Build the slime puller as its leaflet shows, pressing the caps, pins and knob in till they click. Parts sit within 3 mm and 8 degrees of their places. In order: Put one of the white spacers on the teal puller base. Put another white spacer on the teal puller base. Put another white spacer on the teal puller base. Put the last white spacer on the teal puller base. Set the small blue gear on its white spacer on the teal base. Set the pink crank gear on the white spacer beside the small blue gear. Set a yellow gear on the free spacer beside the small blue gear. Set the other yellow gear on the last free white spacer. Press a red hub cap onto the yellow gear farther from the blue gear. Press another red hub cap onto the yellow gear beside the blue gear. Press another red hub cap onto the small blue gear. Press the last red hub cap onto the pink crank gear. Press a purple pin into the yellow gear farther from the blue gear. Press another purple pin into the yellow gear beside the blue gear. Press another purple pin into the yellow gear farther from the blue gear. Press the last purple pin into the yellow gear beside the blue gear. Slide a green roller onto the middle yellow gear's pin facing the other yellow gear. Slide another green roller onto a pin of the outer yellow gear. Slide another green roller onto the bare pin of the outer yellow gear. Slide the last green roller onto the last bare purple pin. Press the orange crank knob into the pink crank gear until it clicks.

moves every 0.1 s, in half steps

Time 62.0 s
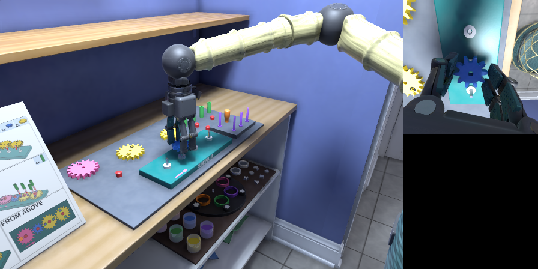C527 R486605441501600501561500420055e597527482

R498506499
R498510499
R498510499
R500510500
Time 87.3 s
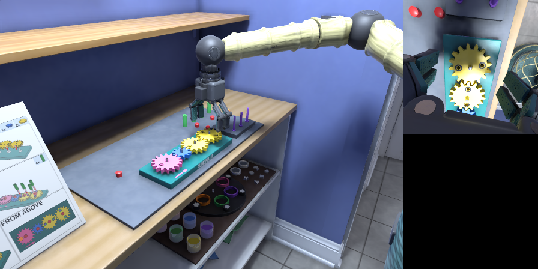C527 R508604470501600500569500428106e624532490

hold
hold
R501484513500504500460
R503470531500510500460e512498501
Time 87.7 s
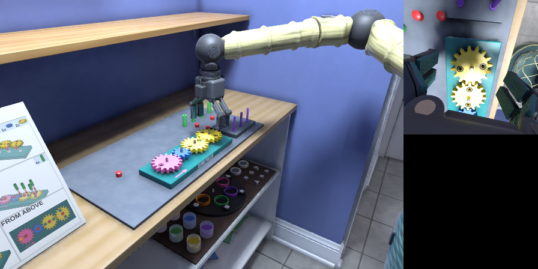C527 R507603472501600500568500427106e625532490

R505470559500520500460
R508480583500530500460
R509486596500536500460
R510492599500540500475
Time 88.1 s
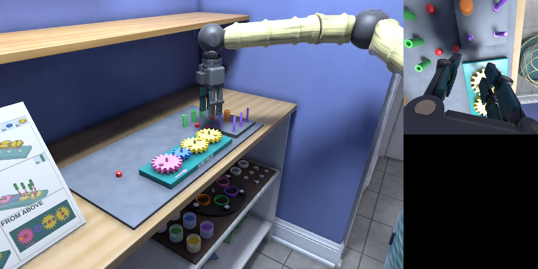C527 R509598491501600500548499412033e628531490

R509496601502544501500
R509500601503544499500
R510506599503544499500e496512502
R509516593503542499500
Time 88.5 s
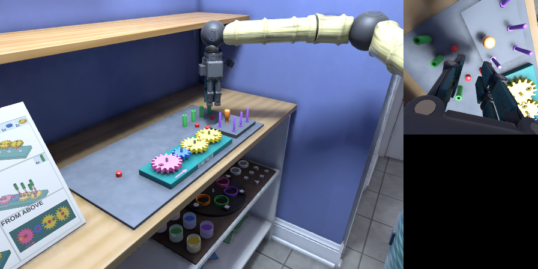C527 R511598511501600500521500402031e628533490

R506538572502534501500
R503554548502524501500
R502554526501516498500
R500540510501510498500
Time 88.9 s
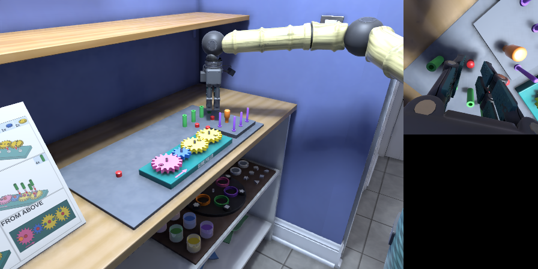C527 R512608523501600499501499400031e626537491

R500520500
R499504497502502501500
R499498497
hold
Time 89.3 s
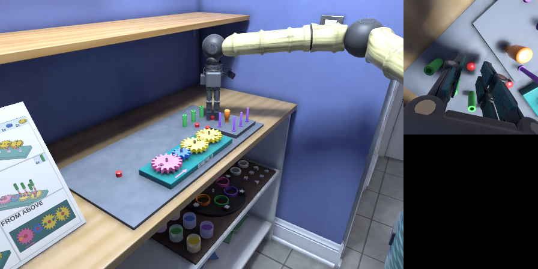C527 R512611523501600500498500400031e626538491

R500502500
R498512499
R499524497
R499528497
